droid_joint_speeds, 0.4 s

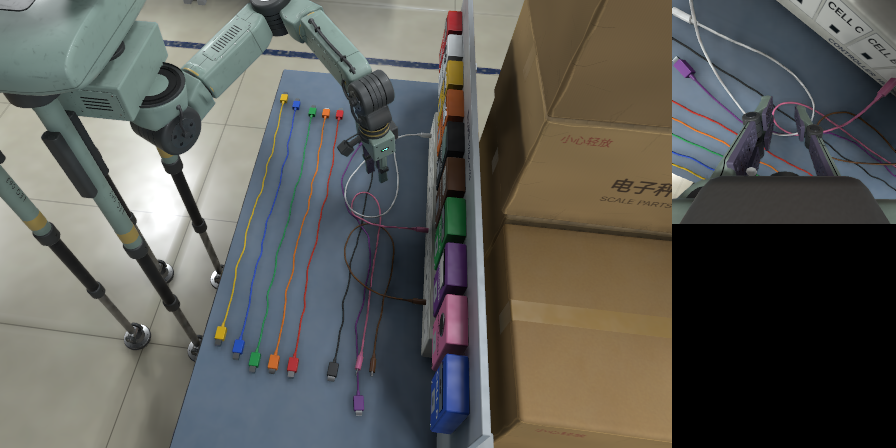R joints -62 106 82 115 -99 -89 -86, 690 41 103, 13 8 -99, 54 -84 0, 28. Torso joints 612. Base. Camera 693 -717 975, -8 56 -82, 99 14 0

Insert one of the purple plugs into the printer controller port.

[-0.48, -0.01, 0.00, 0.11, 0.03, -0.01, -0.32, 0.77, -0.001, 0.000, 0.000, 0.000]
